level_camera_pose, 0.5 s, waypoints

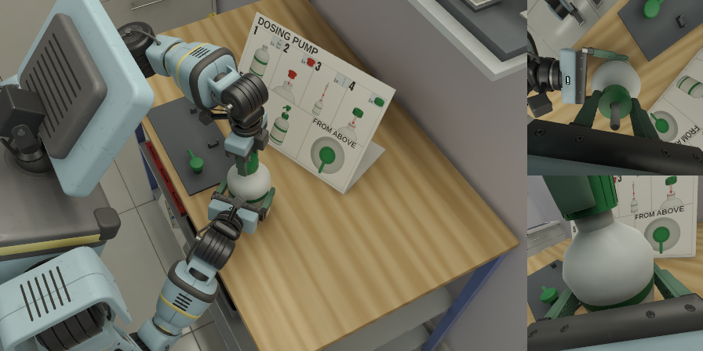R -30 1119 757, 34 21 91, 94 1 -35, 99. L -32 1013 752, 1 100 -1, 41 0 91, 46. Camera 1210, 0 82 58, 100 0 0
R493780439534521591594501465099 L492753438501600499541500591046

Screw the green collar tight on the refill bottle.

R493780439535521591594500465096 L492753438500600500547500588060
